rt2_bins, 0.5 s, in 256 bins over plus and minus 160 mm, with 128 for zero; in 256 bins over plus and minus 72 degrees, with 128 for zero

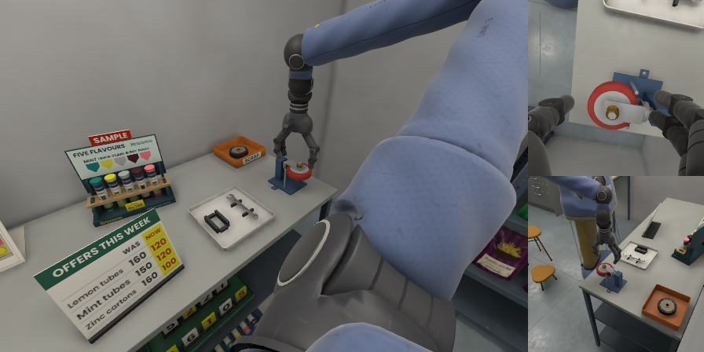R 333 -788 166, -1 0 -100, 98 -21 -1, 106, tips 0 -68 177, 15 61 178, -15 59 178. Base. Head -62 34. Camera 93 -87 580, 39 -73 -56, -88 -47 0

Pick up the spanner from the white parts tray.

0 139 149 128 128 128 202 139 128 139 128 128 114 128 128 113 128 128 128 128 128 128
